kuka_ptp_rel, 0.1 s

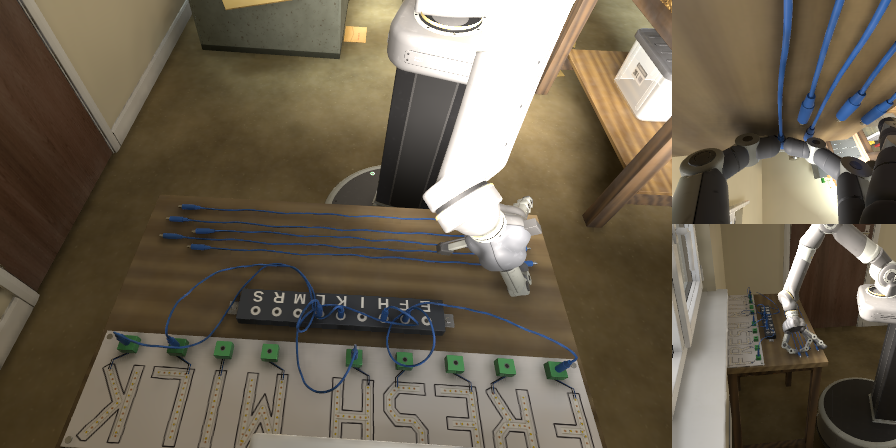R joints -16 46 -4 116 46 57 110, 429 263 15, -29 57 -77, -95 -29 15, 3, tips 0 -17 158, 30 118 162, 0 10 160, -30 118 162. Torso joints 767. Base. Camera 892 53 645, -54 -19 -82, -35 94 2

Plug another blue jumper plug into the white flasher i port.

PTP_REL {A1 -0.21, A2 -1.03, A3 -0.24, A4 0.34, A5 -0.61, A6 0.53, A7 0.57}
GRIP(0.0)
SET_thumb({thumb_x 0.0, thumb_y -2.1, thumb_z 2.4})
SET_index({index_x 0.0, index_y -2.1, index_z 1.8})
SET_middle({middle_x 0.0, middle_y 3.7, middle_z 4.4})
SET_ring({ring_x 0.0, ring_y -2.4, ring_z 1.9})
